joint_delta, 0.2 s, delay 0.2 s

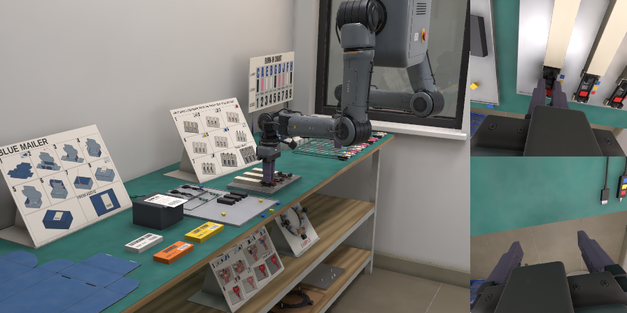R joints -29 -10 16 125 -10 -95 -9, 250 -300 911, 0 0 -100, 0 -100 0, 94. L joints -6 2 -22 97 16 -90 6, 374 133 850, 0 0 -100, -1 -100 0, 13. Torso joints 587. Base. Camera -551 2058 1476, 47 -85 -25, -87 -49 1

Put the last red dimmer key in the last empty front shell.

L499495504483498517498496 B500500500
